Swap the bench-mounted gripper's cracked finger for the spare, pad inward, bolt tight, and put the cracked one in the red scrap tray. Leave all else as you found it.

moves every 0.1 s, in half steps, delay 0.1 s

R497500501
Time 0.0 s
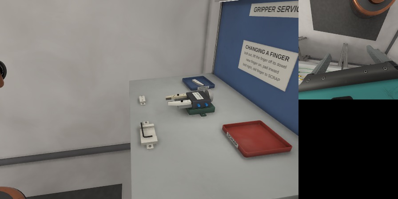C528 R404551291500600500451500587110

E491508
E469527
E436555
E401585
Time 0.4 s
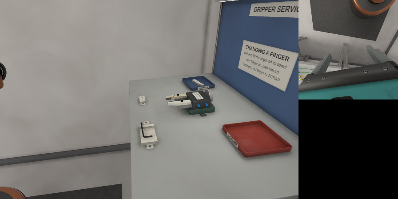C528 R404551291500600500451500587110

E372610
E355625
E352628
E363618
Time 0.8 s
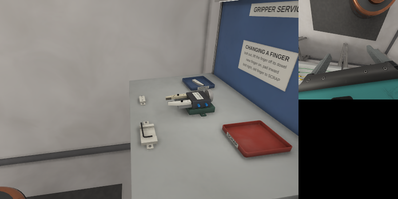C528 R404551291500600500451500587110

E387598
E422568
hold
hold
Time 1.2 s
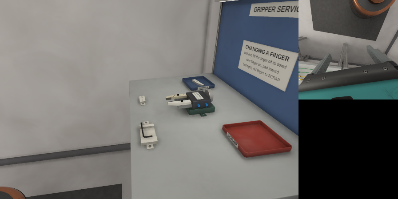C528 R404551291500600500451500587110

hold
hold
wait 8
R495502502
hold
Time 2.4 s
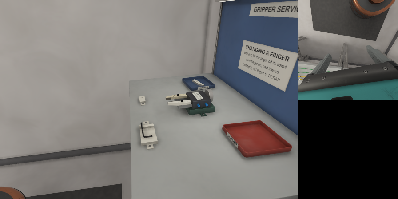C528 R404551291500600500451500587110

hold
R495500502
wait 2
B502499500
B510498500
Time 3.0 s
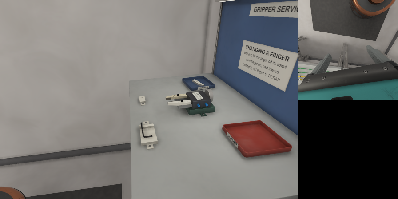C528 R403551291500600500451500587110

B521495500
B532492500
B542489499
B551487499
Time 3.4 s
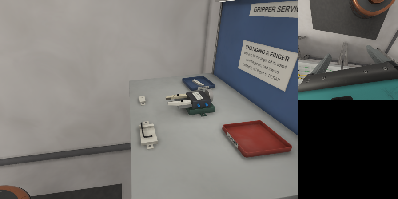C528 R412551293500600500451500587110

B559485499
B564484500
B567483500
B569483500
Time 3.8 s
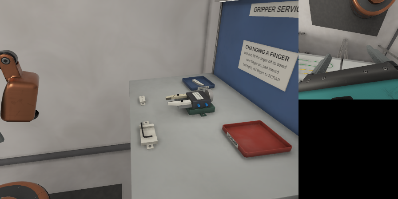C528 R437551299500600500452500587110

B569483499
B567484499
B562485499
B555486500
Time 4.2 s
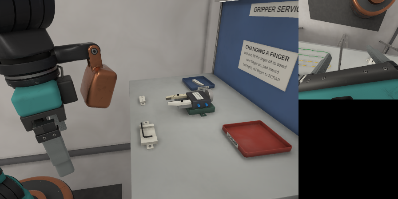C528 R464551307500600500452500588110

B547488500
B538490500
B528493499
B517496500
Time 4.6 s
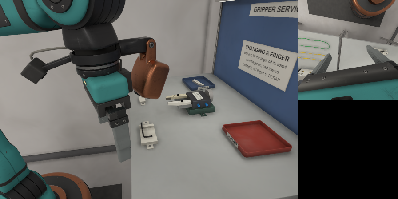C528 R482551311500600500452500588110

hold
hold
hold
hold
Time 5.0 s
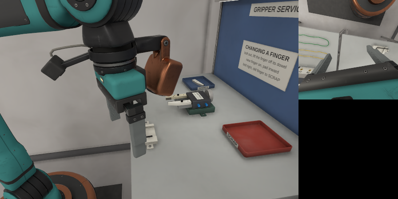C528 R484551312500600500452500588110

R498500517501502498460
R494500536500502496460
R491500566501506489460
R491502593502512480460
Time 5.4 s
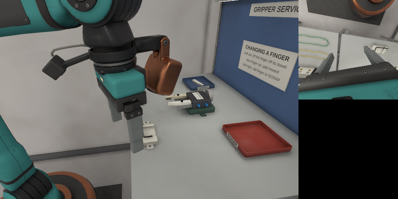C528 R484551315501600500452500588072

R493506623504518471460
R490508646508524462469
R491510662512528457500
R491510671515530452500
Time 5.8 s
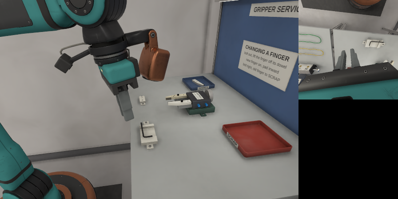C528 R484552334516599501462505592013

R490512674517530451500
R490512674519528449500
R491514670521526450500
R492512665522526452500
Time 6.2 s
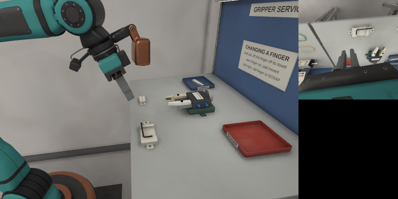C528 R482554361542591504479505598013

R490514657523524454500
R491514650523520457500
R490514642522516462500
R489514630521512468500
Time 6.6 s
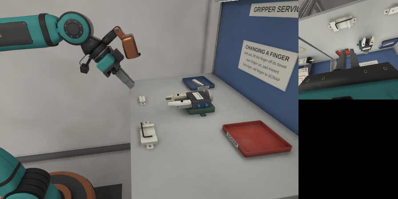C528 R481556386563577506493498600013

R491514610516510475500
R492514582511506484500
R494510554
R497506528504500496500
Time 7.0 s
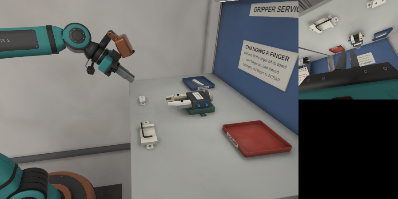C528 R480558403573568507498491600013

hold
hold
hold
hold
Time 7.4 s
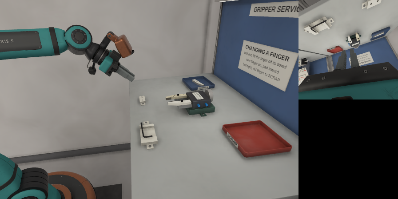C528 R480558405574567508498490599013

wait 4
R498502498
hold
R500502498
hold
hold
R498496496504504502500
R496492490512510504500
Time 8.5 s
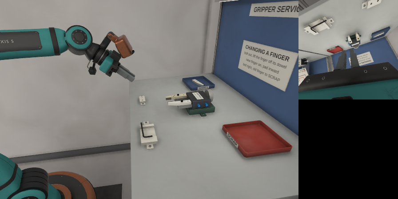C528 R480559405574567508498490599013

R496500478524522508500
R496516466536536514500
R497542452549552521500
R497562442560566527500
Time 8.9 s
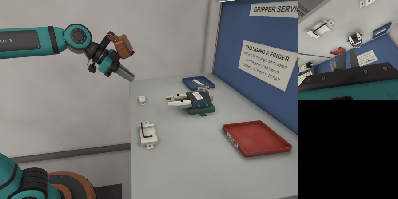C528 R480559402571570508511477597013

R499582433566576532500
R499594430567582533500
R500604428564586533500
R501608431561588533500
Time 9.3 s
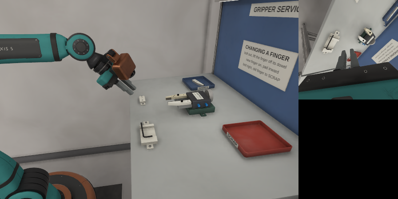C528 R480572392562578508553451570013

R502610436552582528500
R504602445545570524500
R507586461529550518500
R507564475519532511500
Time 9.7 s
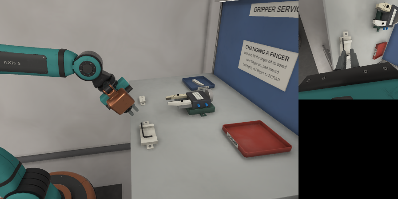C528 R481589382552585507582448524013

R505540489509516506500
hold
hold
hold
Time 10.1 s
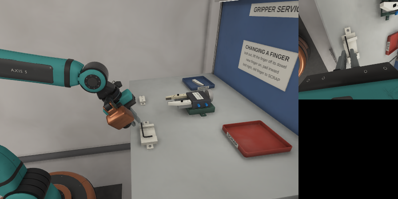C528 R482595380550587507586450512013

hold
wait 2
R504510501
R510522501
R518534503
